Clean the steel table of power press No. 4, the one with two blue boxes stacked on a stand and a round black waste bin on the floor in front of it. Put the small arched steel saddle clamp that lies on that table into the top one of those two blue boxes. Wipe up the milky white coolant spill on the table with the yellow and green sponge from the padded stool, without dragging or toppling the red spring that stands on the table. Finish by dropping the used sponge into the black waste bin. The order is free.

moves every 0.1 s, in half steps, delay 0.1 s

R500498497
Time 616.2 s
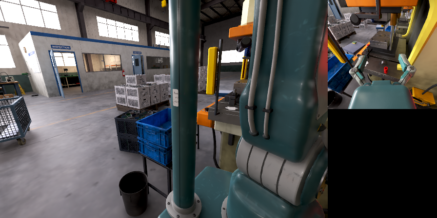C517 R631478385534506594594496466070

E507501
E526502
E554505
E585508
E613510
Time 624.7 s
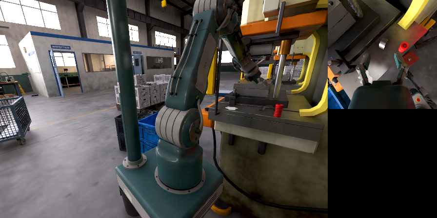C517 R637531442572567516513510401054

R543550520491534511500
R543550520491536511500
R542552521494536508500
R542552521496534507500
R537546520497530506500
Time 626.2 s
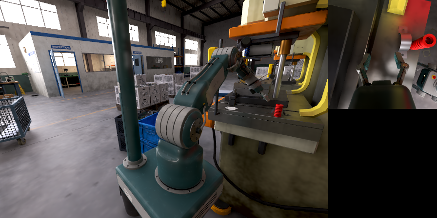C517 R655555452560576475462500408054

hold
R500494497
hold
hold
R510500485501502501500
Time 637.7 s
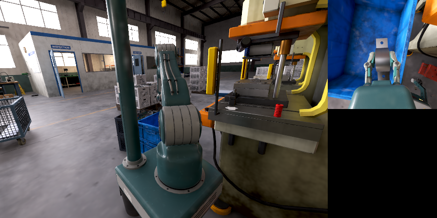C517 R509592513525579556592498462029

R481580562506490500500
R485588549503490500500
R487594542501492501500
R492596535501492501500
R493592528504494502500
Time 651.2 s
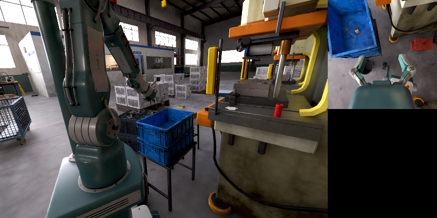C517 R492552442552571548568500427070

B499501500
hold
hold
B498502498
B492505495
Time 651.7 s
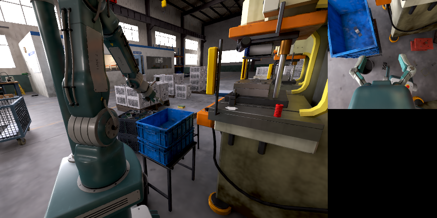C517 R491552442552571548568500427070

B483510492
B475516489
B468520485
B462524481
B456527479
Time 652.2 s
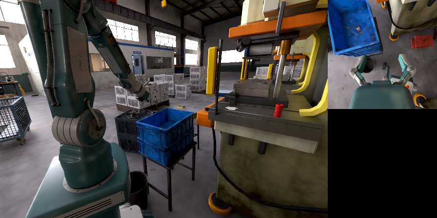C517 R481552441554571546565500424070

B451530477
B447532474
B445534473
B443536472
B442537472
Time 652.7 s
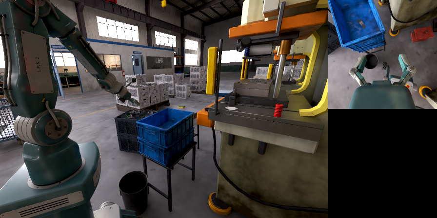C517 R457552440558571540557500418070

B443536472
B445536473
B447534474
B450532476
B454528478
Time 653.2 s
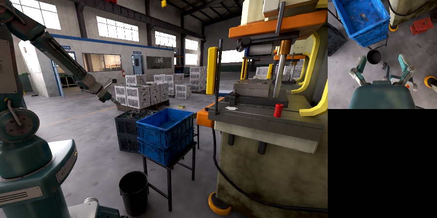C517 R431552443562571534548500413070

B460525480
B466521483
B473517487
B480512491
B488508494
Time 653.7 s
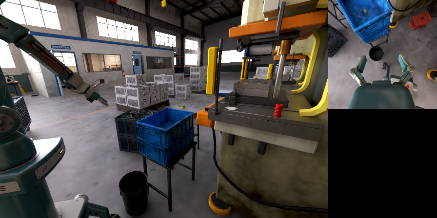C517 R414552445564571530543500410070

hold
B499502499
B499504500
B497508500
B496512499
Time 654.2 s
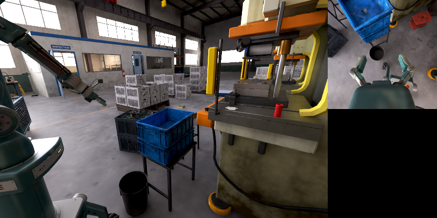C517 R412552446564571530542500409070

B495516499
B495519499
B494522498
B493524498
B492527498
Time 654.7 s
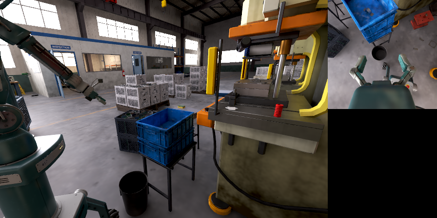C517 R408552455564571529541500409070

B491530498
B491534497
B490537497
B489540497
B488542497
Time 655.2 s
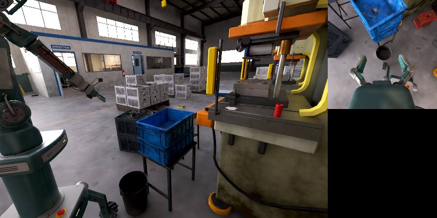C517 R401552471565571529541500409070

B487545496
B487547496
B486550496
B485553496
B485555496
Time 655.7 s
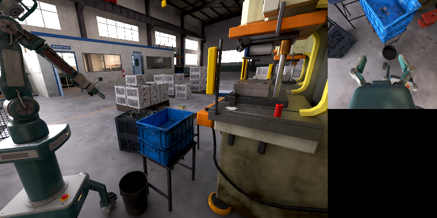C517 R391552494565571528539500408070

B484557496
B484559496
B483561495
B483562495
B482564495
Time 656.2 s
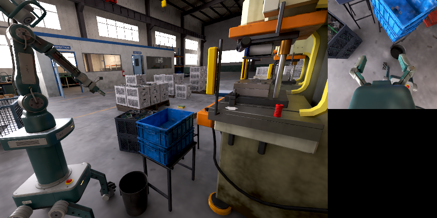C517 R379552524565571526538500407070

B482566495
B481568495
B481569495
B480569495
B480570495
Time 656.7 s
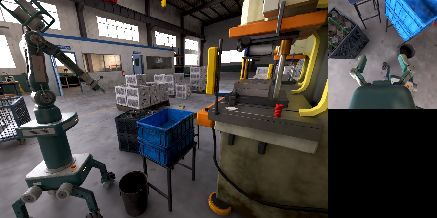C517 R365552558566571525536500407070

B480571495
B481572494
B481572494
B480572495
B479573495
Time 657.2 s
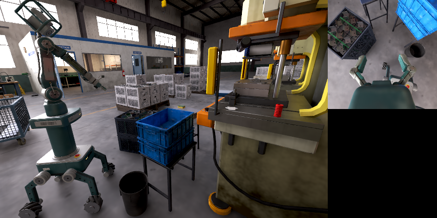C517 R352552594566571524534500406070

B480573494
B480573494
B480572495
B480572495
B480572494
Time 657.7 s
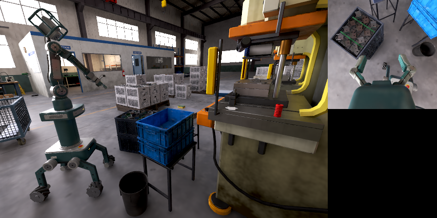C517 R339552632567571522532500405070

B480571494
B481570495
B481569495
B481567495
B481566495
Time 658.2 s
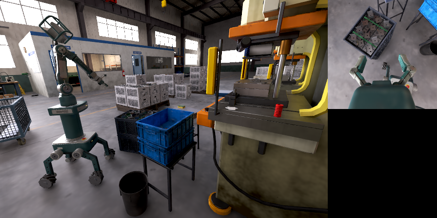C517 R327552668567571521530500405070

B482565495
B483563495
B483562495
B483560495
B484558496
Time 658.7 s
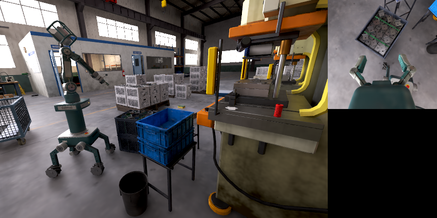C517 R317552701568571520528500404070

B485556496
B485553496
B486550496
B486548496
B487546497
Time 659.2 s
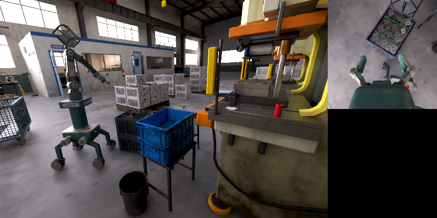C517 R310552729568571519527500404070

B488543497
B489540497
B490538497
B490535497
B491532498
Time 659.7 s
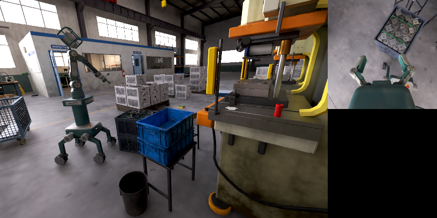C517 R304552751568571518525500403070

B492529498
B493525498
B494522498
B494519498
B495516499
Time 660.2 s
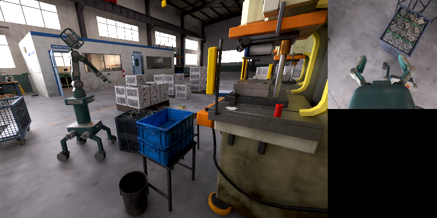C517 R300552763568571517525500403070

B496513499
B498509499
B499506500
hold
B500503500
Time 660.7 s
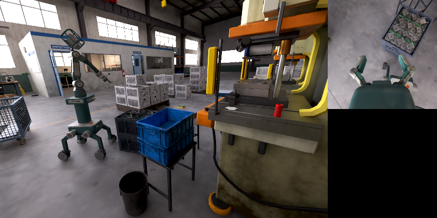C517 R299552770568571517525500403070

B502507499
B504513498
B505519498
B507525498
B509531497
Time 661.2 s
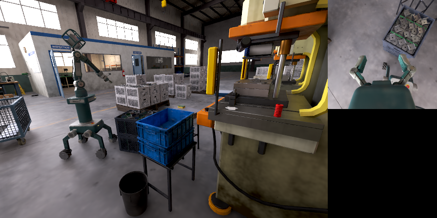C517 R301552775569571517524500403070

B510536497
B511540496
B513544496
B514548495
B515552495
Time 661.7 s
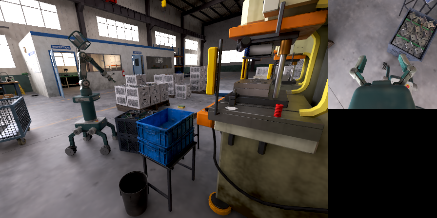C517 R309552795569571516523500403070

B516556495
B517560494
B518563494
B519565494
B520567493
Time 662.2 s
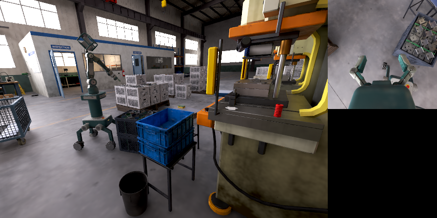C517 R320552825569571514521500402070

B520568493
B520570494
B520570494
B520570493
B520569493
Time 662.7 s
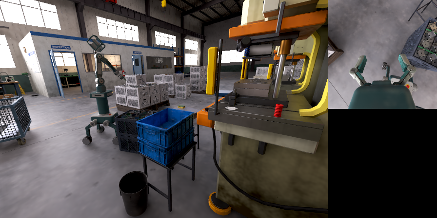C517 R335552861569571513518500402070

B520568493
B519567494
B518565494
B518562494
B518559494
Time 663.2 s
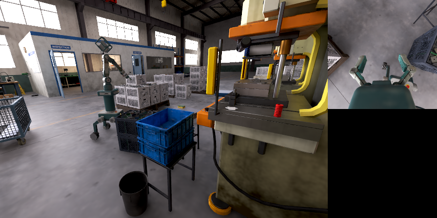C517 R349552891570571511516500401070

B517556494
B515553495
B513549496
B512544496
B512539496
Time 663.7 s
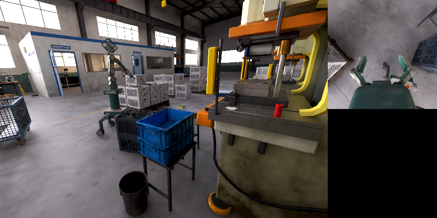C517 R363552921570571509514500401070

B510535496
B508530497
B507524498
B506518498
B504512499
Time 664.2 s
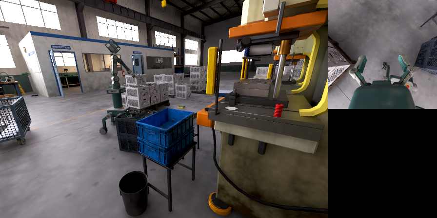C517 R370552936570571509513500401070

B501507500
hold
hold
hold
hold
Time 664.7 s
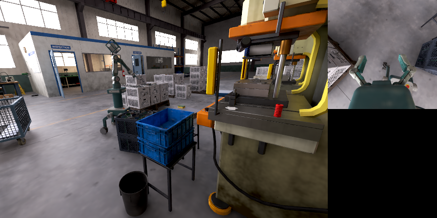C517 R371552938570571509512500401070

hold
B501500500
B505501499
B511503499
B518504499
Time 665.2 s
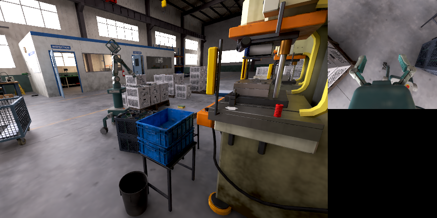C517 R372552938570571508512500401070

B524505498
B530507497
B536508496
B541510496
B545511496
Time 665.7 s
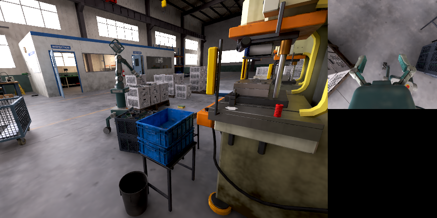C517 R389552938570571508511500401070

B549512495
B554512494
B558513494
B562514494
B564515494
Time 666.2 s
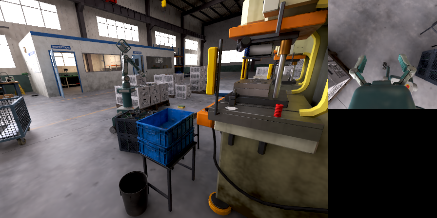C517 R420552939570571506509500400070

B567515494
B568516493
B570516493
B570516493
B570516493
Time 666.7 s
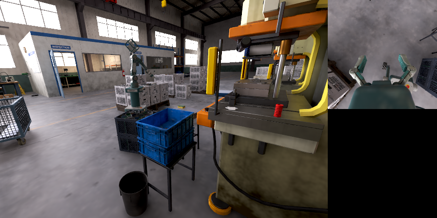C517 R460552938570571504507500400070

B570516493
B569516493
B568516493
B566515494
B563514494
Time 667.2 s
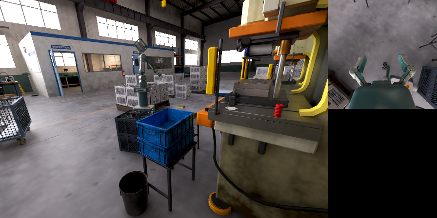C517 R500552937570571503504500400070

B559514494
B556513494
B552512495
B548511496
B543510496
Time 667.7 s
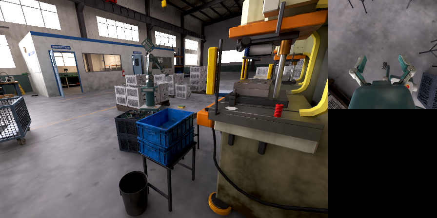C517 R530552935570571501502500400070

B538509496
B532508497
B526506497
B520505498
B515503499
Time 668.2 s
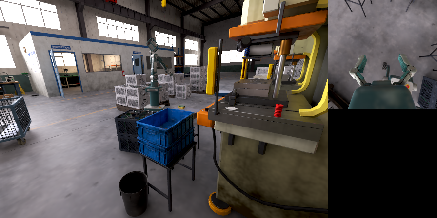C517 R552552933570571500501500400070

B509502499
hold
hold
R499502480498502502500
R499510458499506504500
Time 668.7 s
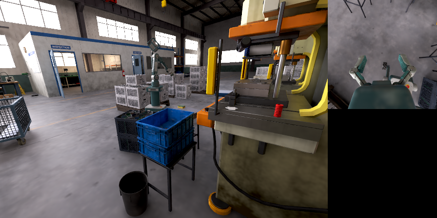C517 R556552933570571500500500400070

R498518436497510509500
R497524417496514511500
R499528405498516510500
R498530399498518512500
R498530397498520512500
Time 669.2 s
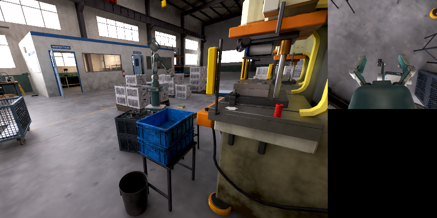C517 R556559912563577491489497401070

R498530399498520512500
R498530399500520512500
R498530397500520510500
R498528399502520510500
R498530399504522510500
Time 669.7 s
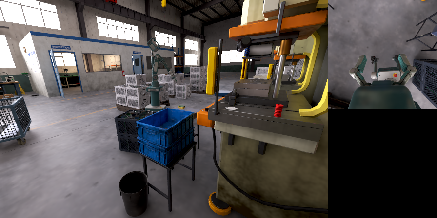C517 R556568884552583480471495404070

R498530399503522508500
R498528399503520508500
R500528399503518506500
R500528397505518505500
R500528399505516503500
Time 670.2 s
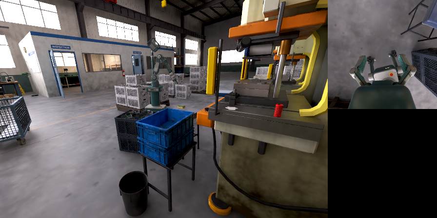C517 R556577856541588475455496411070

R501528401504516501500
R501528401502514500500
R500526399502512500500
R500526399504512497500
R502528398502512498500
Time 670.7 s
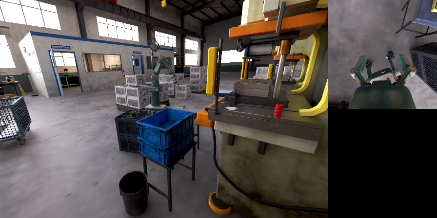C517 R556586828537589473443499418070

R503528400501510496500
R503530400501508496500
R503532400499506494500
R503532402497506494500
R503532402497506494500
